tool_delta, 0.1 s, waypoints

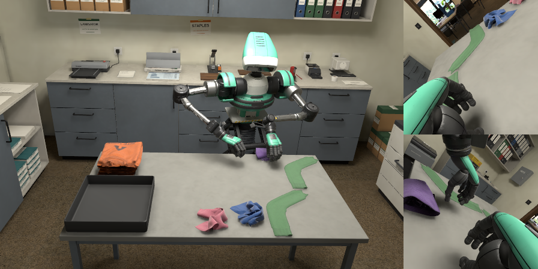R 246 957 1718, 33 93 -18, 82 -38 -43, 21, tips 15 29 124, 21 65 125, 4 65 125, -13 65 122, -28 68 110. L 421 963 1701, 2 99 -15, -17 15 97, 37, tips 15 -21 125, 21 -73 125, 4 -73 125, -13 -73 122, -28 -75 109. Base. Camera 1012, 1 44 90, 100 -3 0

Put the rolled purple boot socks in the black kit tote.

R500500500500500500501t500501500i500501499m500501501r500500500l500501500 L500500500500500500501t500500500i500500501m500500500r500500500l500500500 B501500500
